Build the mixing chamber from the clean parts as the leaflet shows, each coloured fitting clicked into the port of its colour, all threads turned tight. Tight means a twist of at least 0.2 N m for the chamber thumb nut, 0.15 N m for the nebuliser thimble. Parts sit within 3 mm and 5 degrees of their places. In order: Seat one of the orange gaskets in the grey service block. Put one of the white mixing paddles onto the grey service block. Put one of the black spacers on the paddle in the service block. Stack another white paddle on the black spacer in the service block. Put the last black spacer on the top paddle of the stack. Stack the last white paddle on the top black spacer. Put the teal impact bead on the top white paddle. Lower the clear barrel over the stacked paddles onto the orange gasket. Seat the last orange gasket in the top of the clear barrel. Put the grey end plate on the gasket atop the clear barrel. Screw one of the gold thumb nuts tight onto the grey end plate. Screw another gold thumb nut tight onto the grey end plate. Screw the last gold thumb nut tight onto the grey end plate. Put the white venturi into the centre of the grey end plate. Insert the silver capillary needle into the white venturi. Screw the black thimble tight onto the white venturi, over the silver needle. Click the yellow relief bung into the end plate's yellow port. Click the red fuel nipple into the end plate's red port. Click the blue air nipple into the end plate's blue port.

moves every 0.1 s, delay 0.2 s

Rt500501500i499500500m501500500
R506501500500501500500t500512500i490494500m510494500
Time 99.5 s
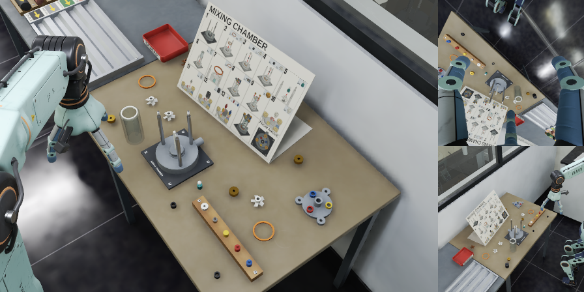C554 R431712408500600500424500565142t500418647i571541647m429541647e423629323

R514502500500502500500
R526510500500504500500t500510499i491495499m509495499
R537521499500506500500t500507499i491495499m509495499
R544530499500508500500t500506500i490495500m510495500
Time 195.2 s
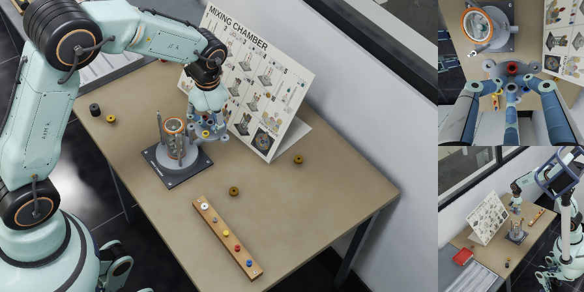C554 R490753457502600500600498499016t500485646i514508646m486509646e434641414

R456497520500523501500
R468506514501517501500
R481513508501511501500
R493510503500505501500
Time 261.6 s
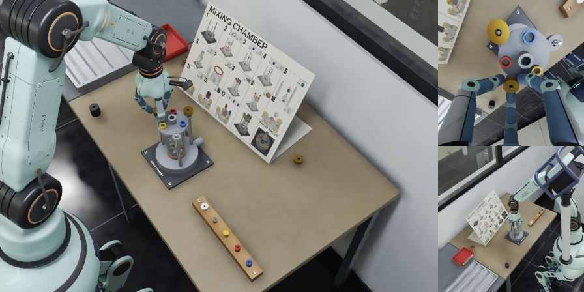C554 R457761474500600500433500425024t500480646i518510647m483510647e425639419

Rt500507498i491495496m508496496
R500500500500504500500t500506498i492496496m507496496
R500500500500524500500i492496496m507496496
R500500500500544500500m507495496
R500500500500553500500t500506497i491496496
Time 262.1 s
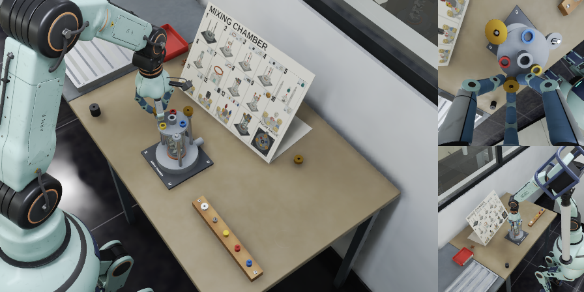C554 R457761474500600500428500431022t500481646i517509646m484510646e425639419

R500500500500554500500t500507497i490496496m509494496
R500500500500554500500t500508496i489495495m510494495
R500500500500554500500m510493495
R500499500500555500500
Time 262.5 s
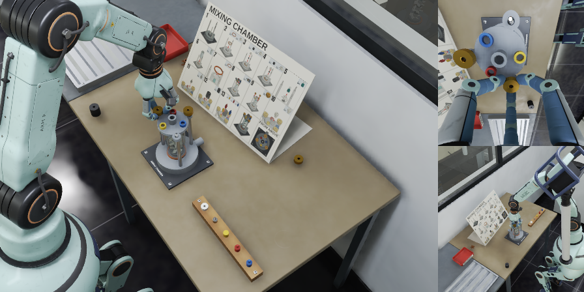C554 R457761474500600500400500503022t500481646i517509646m484509646e425639419

R499499500499555500500
R499500500499555500500
R500500500500554500500
R500499500500554500500
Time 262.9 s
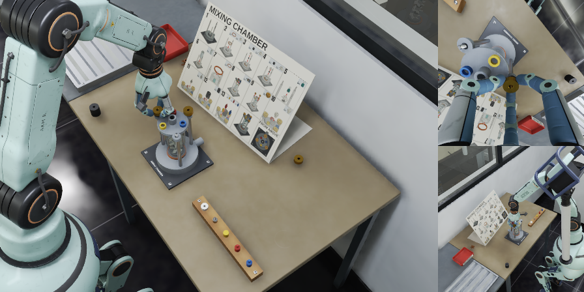C554 R457761474500600500435500576022t500480646i516509646m484509646e425639419

R500499500500554500500
R499499500500555500500
R499499500500555500500
R500499500500555500500
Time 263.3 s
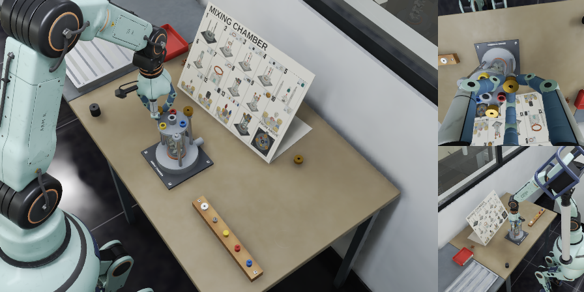C554 R457761474500600500512500599022t500481646i516509646m484509646e425639419

R500499500500555500500
R499499500500555500500
R499499500500555500500
R499500500500555500500i490497496m507490495
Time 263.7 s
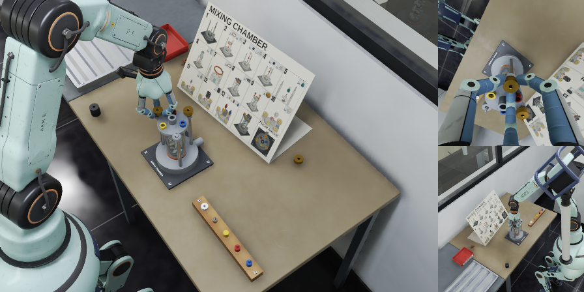C554 R457761474500600500581500558022t500481646i516509646m485510647e425639419

R500501499500555500500m506487494
R500500499500556500500
R499500499500555500500
R499500499500556500500
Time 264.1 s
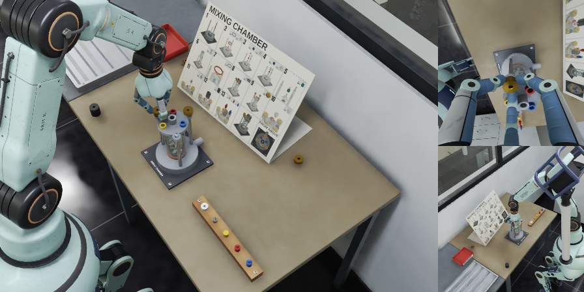C554 R457761475500600500598500480021t500481646i516508646m484511647e425639419

R499500499500555500500
R499500500500555500500i490498495
R499500500500551500500t500505498i492498497m507492496
R499500500500529500500t500502499i497499499m502497499
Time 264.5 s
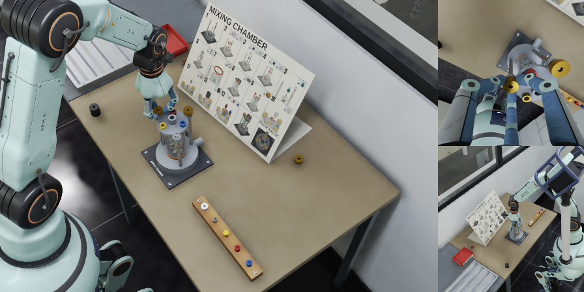C554 R457761474500600500550500413021t500482646i515509646m484511647e425639419

R499500500500503500500t500499500i501500500m499500500
R499500500500475500500t500497500i503501500m497501500
R499500500500454500500
R499500500500446500500
